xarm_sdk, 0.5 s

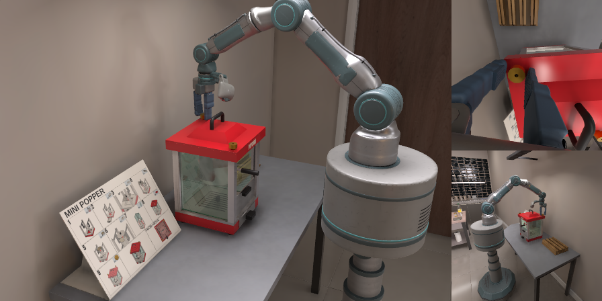R 684 75 364, 0 0 -100, -99 11 0, 38. Base. Camera -487 1380 959, 59 -71 -39, -77 -64 0
arm.set_servo_cartesian([684.1, 74.7, 364.4, -179.8, 0.1, -96.1])
arm.set_gripper_position(355)
base.move(0.0, 0.0, 0.0)

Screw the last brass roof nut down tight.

arm.set_servo_cartesian([693.6, 58.2, 364.2, -180.1, -0.2, -28.5])
base.move(0.0, 0.2, 0.0)
